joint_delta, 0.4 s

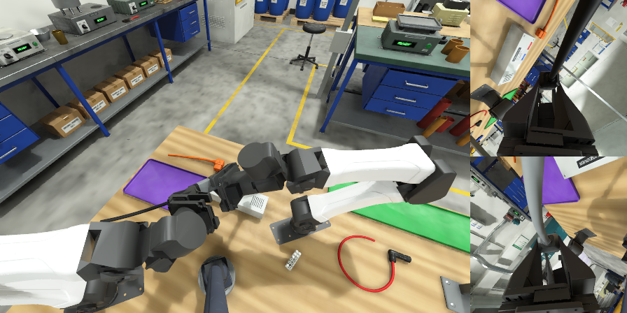R joints 72 -46 142 24 96 -53, 196 -55 184, 37 79 -49, -68 -13 -72, 34. L joints 97 -21 131 21 141 -34, 173 8 193, 71 -57 -41, 54 7 84, 34. Camera -87 -23 640, 60 -19 -77, -31 -95 0

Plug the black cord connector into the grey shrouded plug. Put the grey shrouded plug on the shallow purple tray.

R496499500497500497490 L497499500496500488490
